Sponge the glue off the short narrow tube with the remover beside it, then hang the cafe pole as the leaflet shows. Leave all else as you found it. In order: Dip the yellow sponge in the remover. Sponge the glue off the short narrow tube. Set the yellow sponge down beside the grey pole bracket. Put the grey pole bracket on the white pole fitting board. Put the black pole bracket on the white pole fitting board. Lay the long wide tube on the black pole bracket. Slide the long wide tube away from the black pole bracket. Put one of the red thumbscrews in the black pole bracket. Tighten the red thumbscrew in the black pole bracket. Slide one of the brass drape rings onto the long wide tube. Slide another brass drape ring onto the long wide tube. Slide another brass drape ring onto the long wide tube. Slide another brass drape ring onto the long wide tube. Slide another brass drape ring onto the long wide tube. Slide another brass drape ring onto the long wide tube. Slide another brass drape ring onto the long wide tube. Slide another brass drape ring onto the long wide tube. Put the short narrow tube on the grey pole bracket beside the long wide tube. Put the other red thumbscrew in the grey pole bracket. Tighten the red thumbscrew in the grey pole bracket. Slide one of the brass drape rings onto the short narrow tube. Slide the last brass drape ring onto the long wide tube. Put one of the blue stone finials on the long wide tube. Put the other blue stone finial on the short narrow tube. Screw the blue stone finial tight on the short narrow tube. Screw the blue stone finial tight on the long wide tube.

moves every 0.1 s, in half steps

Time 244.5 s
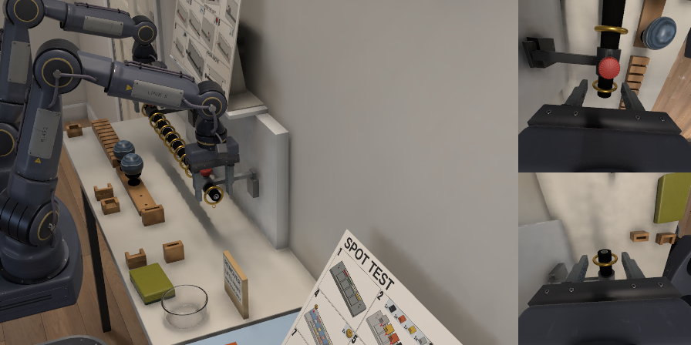C528 R467703604500600500408500461062e394619591 L414702730500600500408500461062e344620702

R496440490500504500500 L487440501
R489430490500510500500 L473430498
R471444495500530500500e467490485 L443444484
R451470500500552500500e454488486 L417472465
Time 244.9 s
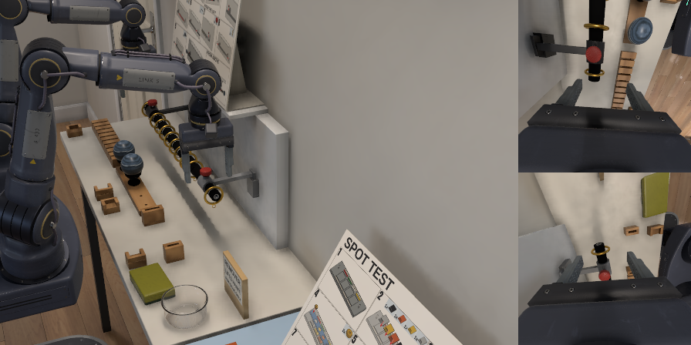C528 R463689603500600500403500476082e389617587 L406689728500600500408500461082e335619701

R429482507500576500500e441486478 L418504445500500500500
R416484510500594500500e433486469 L437530429
R422492518500604500500e437490483 L471556419
R436500526498608501500e446496515 L502572416
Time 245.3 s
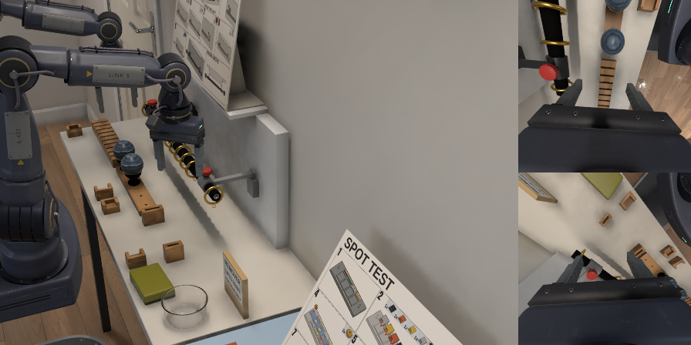C528 R449687605501600500406501534082e375614581 L395695715500600500408501461082e320619701

R451506538499608503500e451500554 L517578418
R461510543501606502500e455504580 L517572426
R466512547500608500500e458512595 L512556440
R468512546500608500500e457520597 L509536461
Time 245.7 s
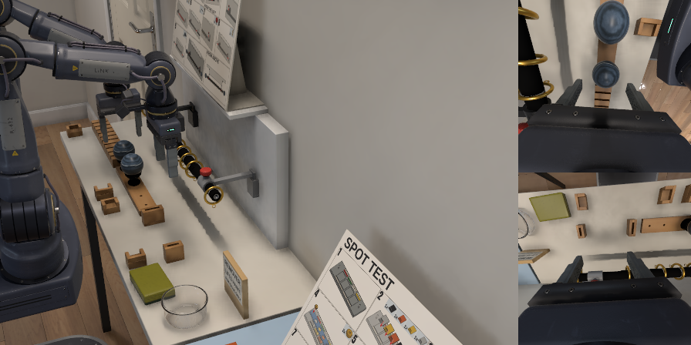C528 R440689614500600500459500591082e365615597 L399710700500600500408500461082e328618700

R468512546500606500500e459528596 L504516481
R468510546500608500500e460534595
R472510541503596501500e465536583
R475508535503582501500
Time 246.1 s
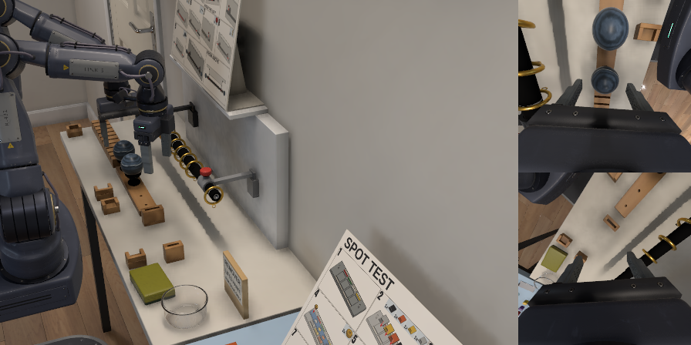C528 R434692624500600500534500594082e356622617 L400712697500600500408500461082e330618699

R482506523500556500500
R488504515500536500500
R493502504500516500500
hold
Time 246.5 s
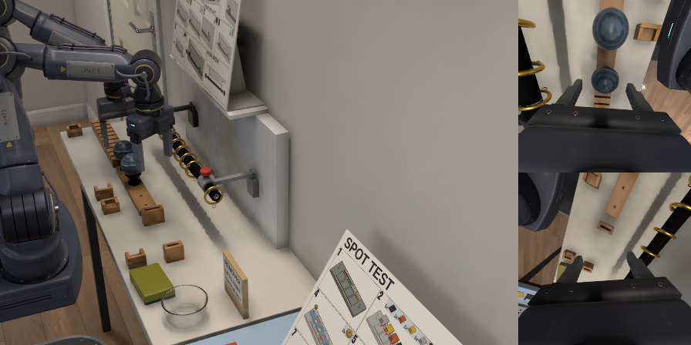C528 R431693628500600500561500580082e353626624 L400712698500600500408500461082e330618699

R499498498
hold
L499500498
L499508498
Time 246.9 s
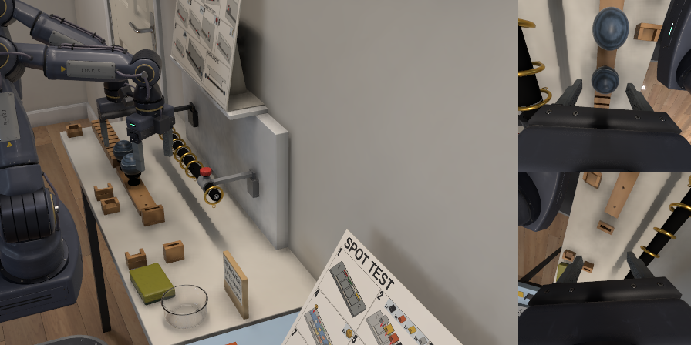C528 R431693628500600500560500580082e353626624 L400713697500600500408500461082e330618699

L497522499
L497540499
L498552497
L498558497
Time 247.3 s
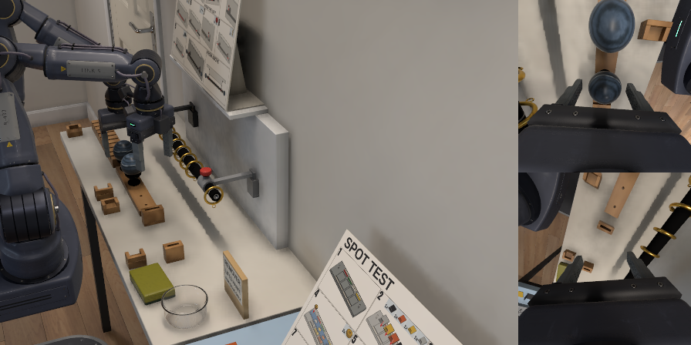C528 R431693628500600500560500580082e353626624 L400722697500600500408500461082e335618699

L499556498
L497544499
L497528499502500499468
L497514499
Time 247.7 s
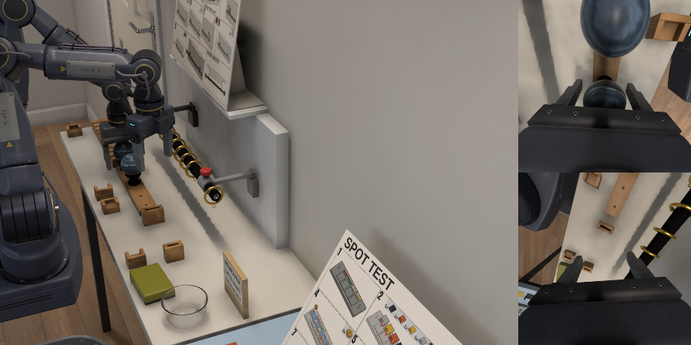C528 R431693628500600500560500580082e353626623 L399731698500600500408500461082e342618698

L499504498
hold
L499498498
hold
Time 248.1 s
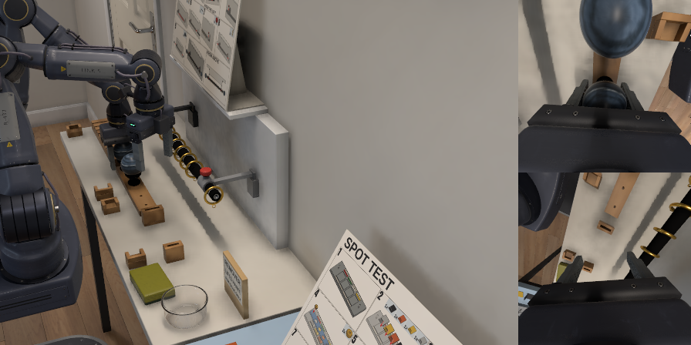C528 R431693628500600500560500580082e353626623 L399731698500600500408500461059e342618698

L499494498
L499480498
L499458498
L499428498497500499500
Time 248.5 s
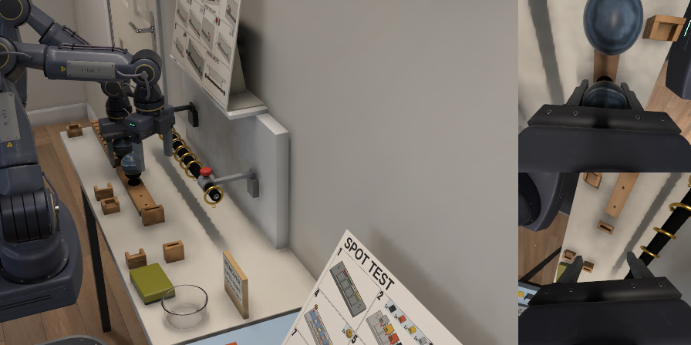C528 R431693628500600500560500580082e353626623 L399727698500600500408500461059e339618699

L498402504494498501500
L491398515483488506500
L484412531469478510500
L479442546455470514500
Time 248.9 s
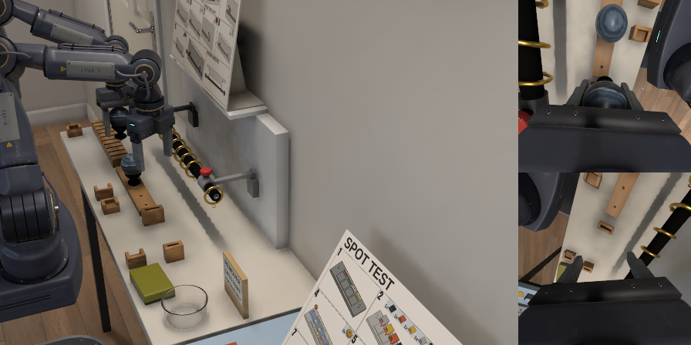C528 R431693628500600500560500580082e353626623 L397706702496598483413489452059e328618700

R497500499 L476466555443462519500
R491502512 L476480560441460518500
R482504532 L475480563439460519500
R466508563 L476480564439460519500
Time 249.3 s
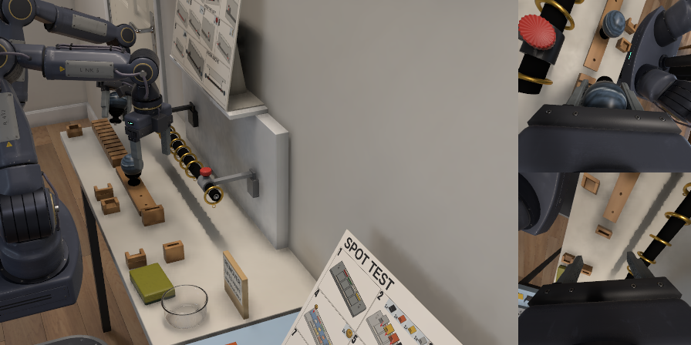C528 R429694633500600500560500580082e352627624 L392702716495581441433453442059e337620705

R455514590 L478480563441460518500
R444518610e459538537 L484482564441458518500
R445518612 L492484559443462519500
R452520593e480520517 L505490546451468516500e527556573
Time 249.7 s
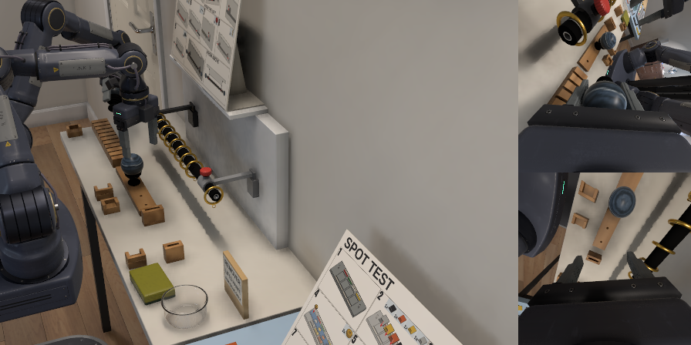C528 R418698657500600499560501580082e344635631 L389699730508548413458422453059e352630718

R466518566503502501500e492504503 L516494530462476512500e481550575
R472518553 L521496522469478510500e455548575
R473524555 L532498525469476510500e456556572
R474540556 L556502533458470512500e477572573
